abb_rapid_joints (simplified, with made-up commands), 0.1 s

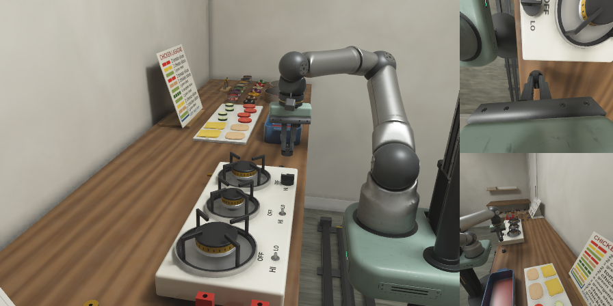R joints -88 -63 -58 133 -49 92 -47, 315 -76 113, 1 -1 -100, 99 11 0, 11. Torso joints 419. Base. Camera 277 986 518, 17 -91 -38, -98 -19 1
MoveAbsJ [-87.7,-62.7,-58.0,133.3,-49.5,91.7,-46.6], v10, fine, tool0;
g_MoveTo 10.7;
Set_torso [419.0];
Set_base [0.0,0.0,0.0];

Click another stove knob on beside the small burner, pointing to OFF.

MoveAbsJ [-97.9,-61.7,-55.6,133.7,-46.8,91.5,-53.0], v500, fine, tool0;
g_MoveTo 0.0;
Set_torso [420.5];
Set_base [0.0,-0.1,0.0];
